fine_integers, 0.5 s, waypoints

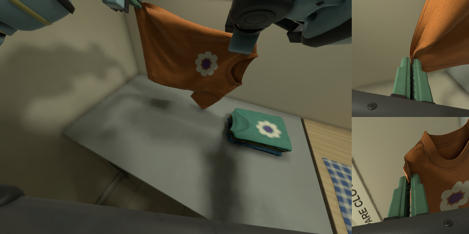R 607 -141 1156, 83 -29 -48, -45 16 -88, 4. L 727 186 1215, 87 -16 -47, -45 16 -88, 3. Base. Head 6 49. Camera 209 8 1256, 66 7 -75, 10 -99 0
60732,-14086,115625,-13209,18719,-11080,429,72686,18632,121487,-13645,17663,-9953,324,0,0,0,1003,8511

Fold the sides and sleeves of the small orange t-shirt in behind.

55922,-14507,113576,-13590,19375,-10420,583,67878,18468,119200,-13974,18226,-9304,572,5,7,0,1005,8511
